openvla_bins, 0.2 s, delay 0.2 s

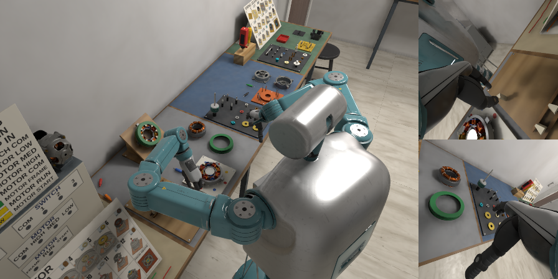R 202 -42 1356, 0 70 71, -25 -69 68, 96, tips 15 -32 111, 21 125 112, 4 125 112. L -65 190 1187, 0 70 72, -66 -53 52, 13, tips 15 -27 124, 15 -67 125, 6 -43 74. Base. Camera 1062, 0 -70 -71

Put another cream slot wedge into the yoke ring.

128 128 128 128 128 128 255 128 128 128 128 128 128 128 128 128 127 135 136 128 128 128 34 128 128 128 128 128 128 128 128 128 128 128 128
